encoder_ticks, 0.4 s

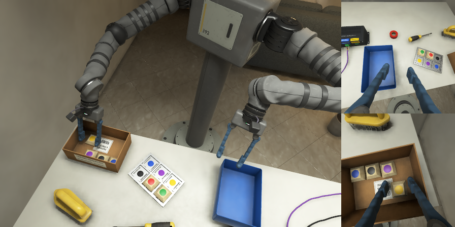R joints 64 25 -66 67 -146 83 -9, 723 -157 37, 35 14 -93, 38 -92 0, 58. L joints 91 76 -94 135 -150 92 46, 492 345 194, 54 10 -84, 17 -99 0, 54. Camera 915 378 853, -51 -36 -78, -64 76 7
2775,2333,1293,2812,390,2991,1951,58,3083,2912,983,3580,337,3092,2566,54

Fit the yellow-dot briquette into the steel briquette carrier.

2759,2325,1294,2794,390,2967,1952,48,3083,2911,983,3579,337,3092,2566,54
